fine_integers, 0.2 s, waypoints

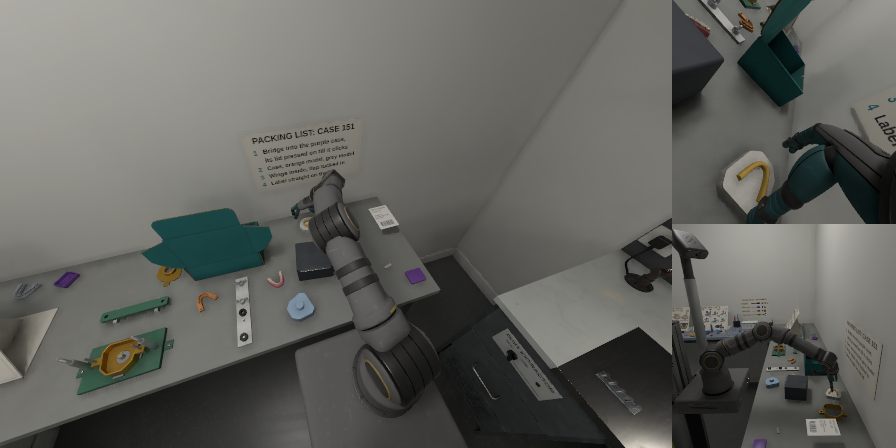R 634 46 64, 16 -6 -99, 34 94 0, 81, tips 13 -9 104, 18 85 106, 3 88 106. Base. Camera 15 134 705, 63 -21 -74, -32 -95 0
63423,4584,6376,5127,29282,-421,8060,1315,-889,10366,1761,8507,10555,321,8776,10557,0,0,0

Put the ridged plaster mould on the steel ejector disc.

63442,4322,4735,4984,29217,-438,8060,1320,-859,10417,1725,8657,10503,326,8796,10554,4,-12,0
